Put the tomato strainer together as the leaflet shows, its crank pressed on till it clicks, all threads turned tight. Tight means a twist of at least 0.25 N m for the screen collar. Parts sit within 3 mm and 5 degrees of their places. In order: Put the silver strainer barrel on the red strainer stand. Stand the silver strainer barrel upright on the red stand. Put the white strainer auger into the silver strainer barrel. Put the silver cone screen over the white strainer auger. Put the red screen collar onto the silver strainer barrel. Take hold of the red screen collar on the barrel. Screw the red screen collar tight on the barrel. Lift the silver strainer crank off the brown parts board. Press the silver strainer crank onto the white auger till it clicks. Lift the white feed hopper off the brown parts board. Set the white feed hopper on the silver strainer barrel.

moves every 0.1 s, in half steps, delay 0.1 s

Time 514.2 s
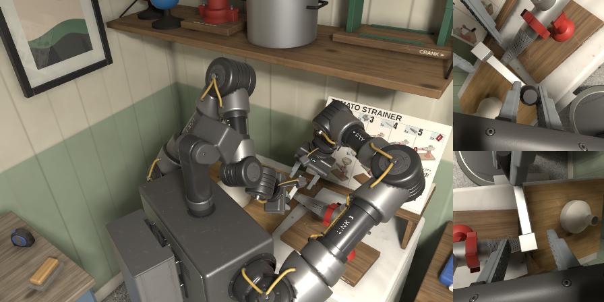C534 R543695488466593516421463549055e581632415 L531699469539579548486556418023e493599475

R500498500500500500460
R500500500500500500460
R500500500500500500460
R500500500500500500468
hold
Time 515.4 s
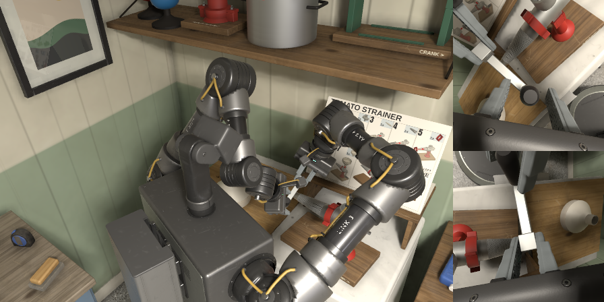C534 R543695488466593516421463549022e581632415 L531699469539579548486556418060e493599476

hold
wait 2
R521502499
R544506496
R564508494501498501500
R574512489504496501500
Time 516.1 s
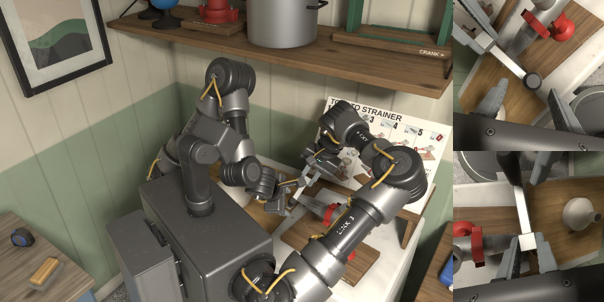C534 R549695488466593516421462549022e582632413 L531699469539579548486556418060e493599476

R572510479510488502500
R565508469516480502500 L501498499500498500510
R555506462521476502500 L501500496496494499500
R550506459525474503500 L504502493489488497500
R547506459527474502500 L510504490483480494500
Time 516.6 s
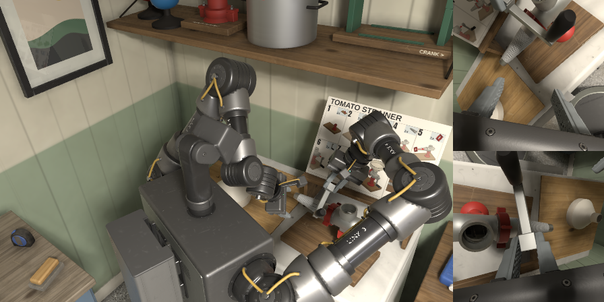C534 R565698482462590521416457533022e590636402 L531699468538579547488555417070e494599476

R547506459527474502500 L513506487479474496500
R547506459525474500500 L514506486475470494500
R546506461527474499500 L514504486475470494500
R546508461528476497500 L516504487476470493500e507506524
R546508461528476497500 L516504487476468493500
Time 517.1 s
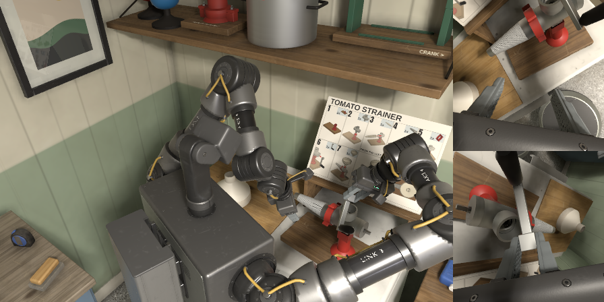C534 R578700471455583533412452501022e598642384 L534700465532586540511538408070e496601482

R544510462528476497500e512518441 L516504487476468496500
R540516466528478497500 L517504489477468497500
R537520469530478496500 L517504492477468497500
R536526471528478495500 L517502492477468497500
R533530471528478495500 L520500492477468497500
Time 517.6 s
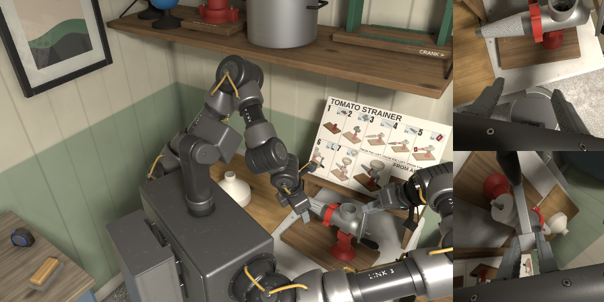C534 R590704461449573545414461467022e602648368 L539702462525593528542516410070e499604489

R530534473531480495500 L520500492477468497500
R527542476531480495500 L520502495479466498500
R523548480530480493500 L520502495479466498500
R520552483530480493500 L521500496479466498500
R517554486531482492500 L521500499480468500500
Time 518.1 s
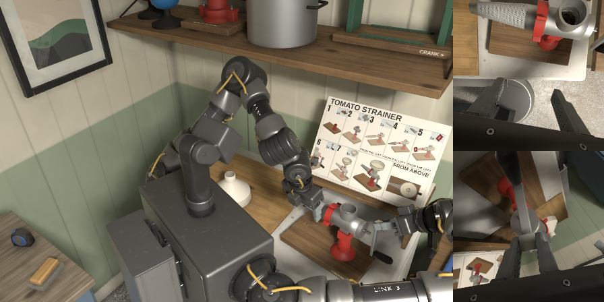C534 R597715455443562554421478442022e604658359 L545702460520597516567498426070e502608498

R513552490530486490500 L523502500482468501500e508514523
R510546493526488492500 L523502500480466500500
R496530504517492494500 L523500500480464500500
R484516518509496497500 L524500502482464501500
R484504518 L524500504482466501500
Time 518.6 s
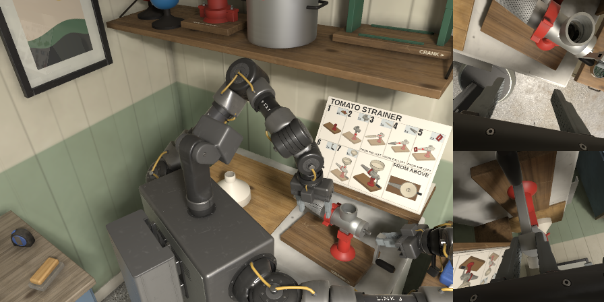C534 R599726454441554560427497431022e605669355 L551702460516599504587488452070e505613505

L524500507480466503500
L524500507482466504500
L524502507483466506500
L525502509482464504500
L525502512483464503500
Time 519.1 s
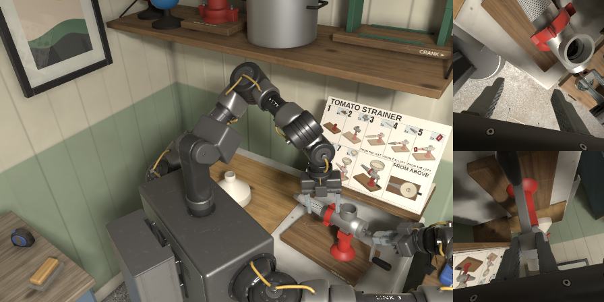C534 R598727455441554560428497431022e605670356 L557702462513599494597486481070e508619512

L525502514483466506500
L525502514483466506500
L527504516483464506500
L527506516484464507500
L524508519484466507500e503524523
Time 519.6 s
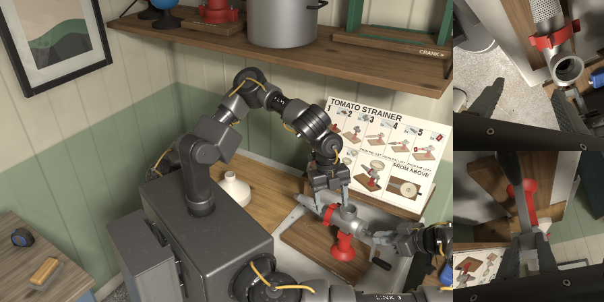C534 R598727455441554560428497431022e605670356 L565703465513597481598491519070e509626520

L524514519484468507500e503526523
L520532514489474506500
L511554509493484504500
L506564503496492501500
L503562500
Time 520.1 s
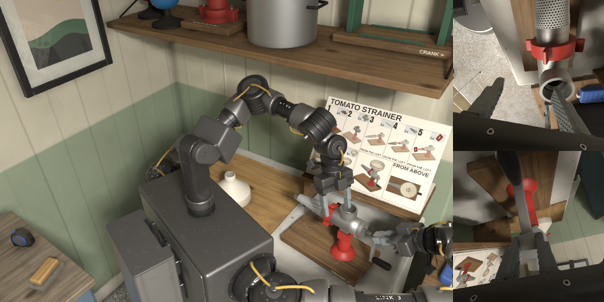C534 R598727455441554560428497431022e605670356 L570712469512596474591499541070e512635525

L501548499
L501536496
L504524493
L507524490
L506526492
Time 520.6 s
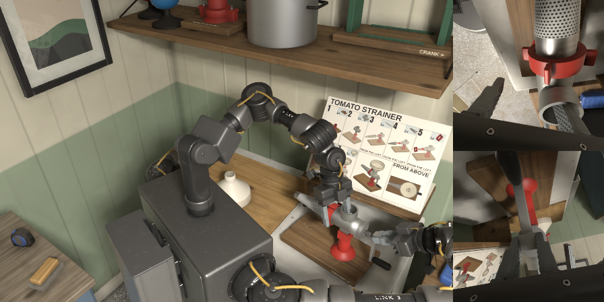C534 R597726455441554560428498431022e605670356 L570721468514596474591498542070e515642527

hold
hold
R506502497 L506524492
hold
hold
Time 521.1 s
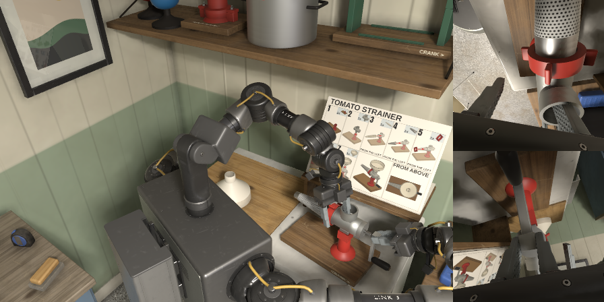C534 R597726455441554560428498431022e605670356 L571721468516596476590495542070e515642526

R508502503500496500500
R507504507499490499500 L504524493
R507504507497490497500
R506502506497492497500
R504502504496492499500
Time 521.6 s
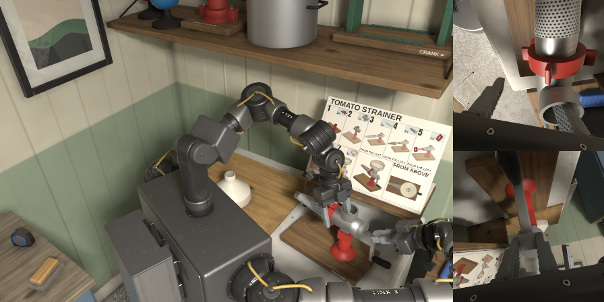C534 R597726456439556556432498427022e605668360 L571721468516596476590495542069e515642526

R503502506494490497500
R501502507
R501504504499498499500
R501506499
R501508499
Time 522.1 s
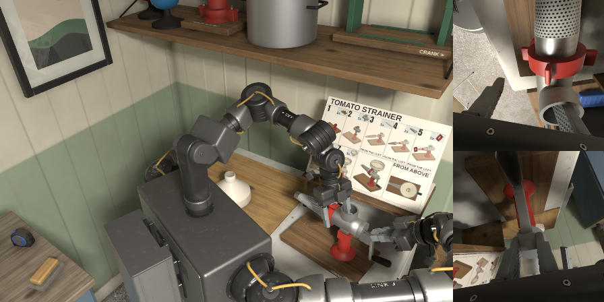C534 R596726457437558551435498424022e605666365 L571721468516596476590495542070e515642526

R500508500
R501508499
R501506496
R501508496
R500508497
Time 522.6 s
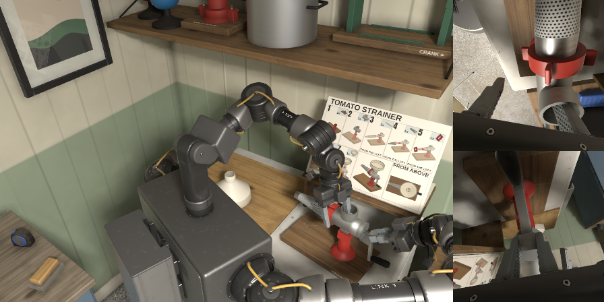C534 R595727457438558552435498424022e605666364 L571721468516596476590495542069e515642526

R500506500
R500504503500502503500
R501502504501504504500
hold
R504502501
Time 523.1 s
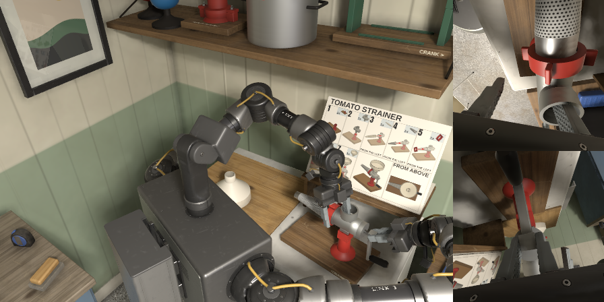C534 R595727458438557554433498425022e605667363 L571721468516596476590495542070e515642526

R504502501501500501500
hold
R506502500501502501500
R501502504506506506500
R497502508508512509500
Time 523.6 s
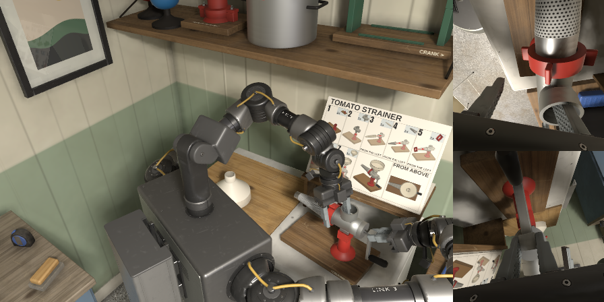C534 R594727458438556555433498426022e605668362 L571721468516596476590495542070e515642526

R497502508507510507500
R497502508
R497502508
R496502510
R493502513
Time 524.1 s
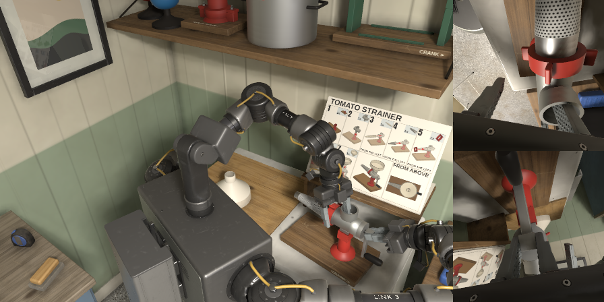C534 R593727460439551561429499430022e605672359 L571721468516596476590496543069e515642526

R490502515
R489502517
R487502518
R487500518
R489500517 L503522492
R493500513 L501510493496506507500
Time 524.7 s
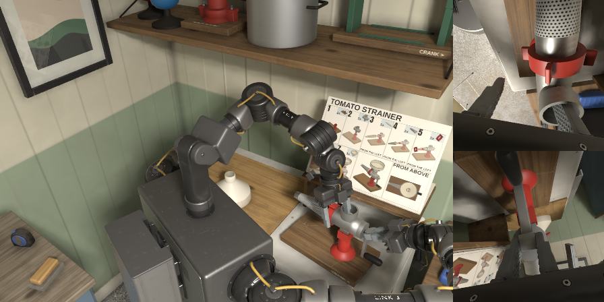C534 R593727460440552561428498430022e605672359 L571721468516596477590496543069e515642526

R497500506 L501498496
R503500500 L501488496496504507500
R507500493 L497482500500502506500e499482490
R509500492 L496484499500502503500e497482491
R509500492
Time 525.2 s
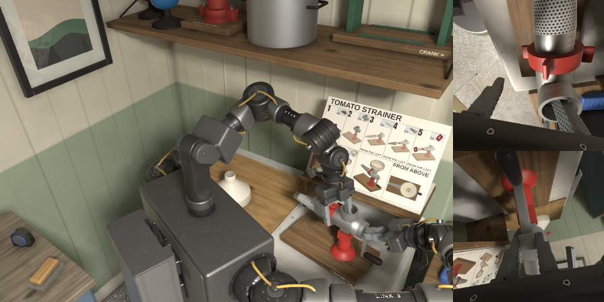C534 R593727460439551560429498429022e606672359 L571719468512596476591499542070e515640524

R511500492
R510500490
L503500497
R510500490
hold
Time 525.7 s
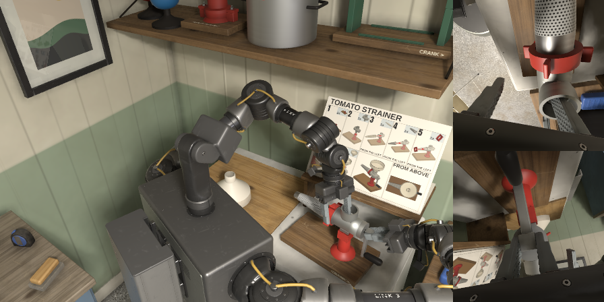C534 R593727460439551560429498429022e606672359 L570718468511596476591500541070e515639524

hold
hold
hold
R511500492
L503502497
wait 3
R506500494
R503500497500500500533
hold
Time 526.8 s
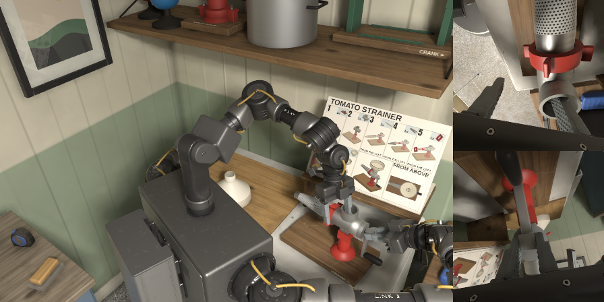C534 R593727460439551560429498430022e605673359 L571718468511596476591500541070e515639523

hold
hold
hold
hold
hold
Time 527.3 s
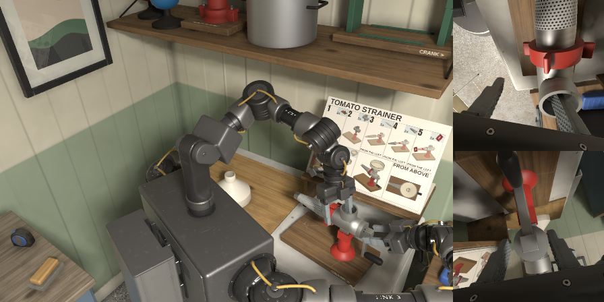C534 R593727460439551561429498430055e605672359 L571718468511596476591500541070e515639523

R500500500
hold
hold
R510490490 L499478499
R521482479 L497454500500500500505
R531472466 L487438510501504499500
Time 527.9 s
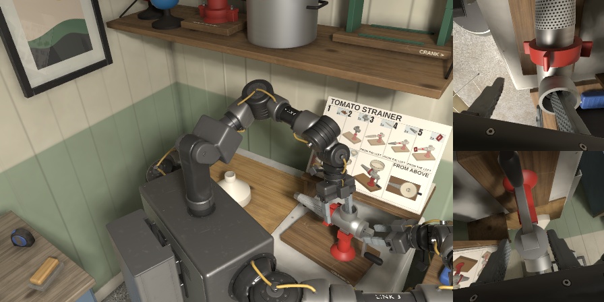C534 R595726459439551560429498429055e605672358 L571715468511596476591500541070e515638523

R536468462 L474440522504510499500
R531472469 L454468548506516497500
R520480480 L436502569507522499500
R511490492 L426520581507528499500e441492566
L423522581509528497500
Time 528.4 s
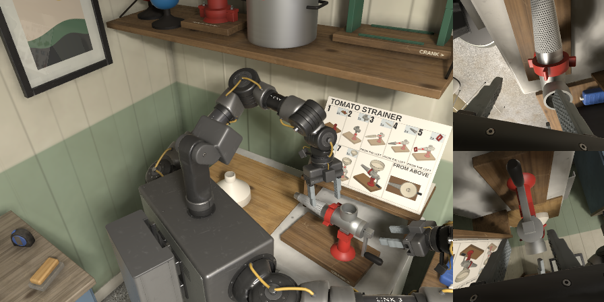C534 R602719451439551561429499430055e604667354 L560707479510597479596496528075e505631530

L423520579509528497500
L424520577510528499500
L426520576508528500500
L424520577508528500500e430502549
L426520579508528500500e426502545
